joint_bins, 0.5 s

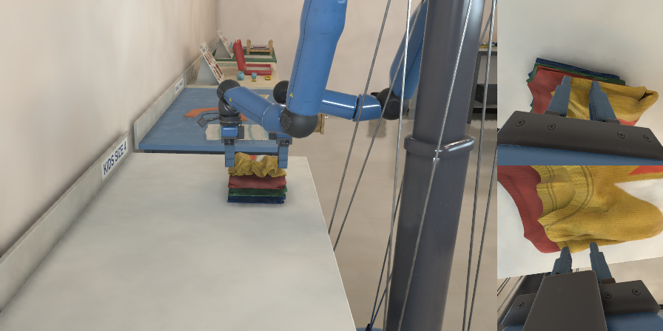R joints -46 9 91 0 -100 -7, 369 79 101, 0 0 -100, 80 -61 0, 32. L joints -1 6 95 0 -102 -127, 472 211 101, -1 0 -100, 80 -61 -1, 32. Torso joints 794. Base. Camera -808 1113 605, 75 -58 -31, -60 -80 2

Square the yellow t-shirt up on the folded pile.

129 128 117 128 139 127 79 127 128 117 127 140 129 86 128 128 128 128
